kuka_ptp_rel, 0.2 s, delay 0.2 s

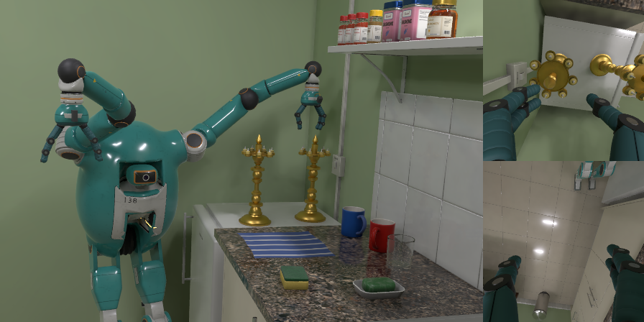R joints 133 5 96 70 73 114 39, 510 -321 368, 0 0 -100, 0 100 0, 126, tips 0 -75 146, 12 74 147, -12 74 147. L joints 51 132 -43 48 -63 114 -148, 156 720 404, 0 0 -100, -15 -99 0, 70, tips 0 44 145, 12 -43 146, -12 -42 146. Torso joints 464. Base. Camera 2082 -619 633, -87 46 -17, 46 89 4

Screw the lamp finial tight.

R: PTP_REL {A1 0.07, A2 0.03, A3 -0.03, A4 0.06, A5 -0.03, A6 0.01, A7 -0.09}
L: PTP_REL {A1 4.27, A2 5.55, A3 -1.65, A4 10.68, A5 3.07, A6 -0.83, A7 5.70}
L: GRIP(70.2)
